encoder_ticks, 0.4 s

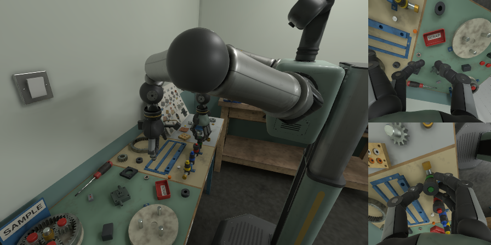R joints 107 8 -115 108 -64 9 12, 436 4 78, 1 -1 -100, -100 6 -1, 28, tips 0 -21 145, 23 17 145, 0 25 147, -23 16 146. L joints 128 60 -128 113 -79 15 74, 468 360 173, -1 0 -100, -43 90 1, 20, tips 0 19 145, 23 -102 129, 0 -18 147, -23 -102 129. Torso joints 723. Base. Camera 120 790 553, 43 -80 -42, -88 -48 3
3264,2136,745,3279,1317,2145,2187,28,0,-21,145,23,17,145,0,25,147,-23,16,146,3510,2725,589,3337,1144,2223,2890,20,0,19,145,23,-102,129,0,-18,147,-23,-102,129,723,0,0,2048

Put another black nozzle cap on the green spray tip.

3220,2157,800,3280,1255,2118,2710,13,0,-15,143,23,17,146,0,14,144,-23,16,146,3513,2725,590,3337,1141,2226,2889,20,0,20,145,23,-103,130,0,-18,147,-23,-102,129,720,0,0,2048
